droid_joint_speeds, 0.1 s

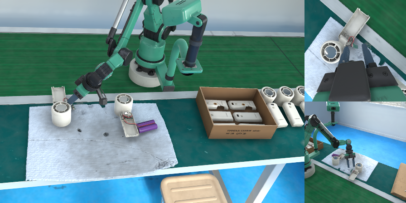R joints -50 32 142 -33 90 90, 287 188 64, 42 -35 -84, -64 -77 0, 32. Camera 348 1060 833, -26 -71 -65, -96 22 15

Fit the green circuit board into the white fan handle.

[0.04, 0.16, 0.18, 0.00, -0.02, -0.03, 0.58]
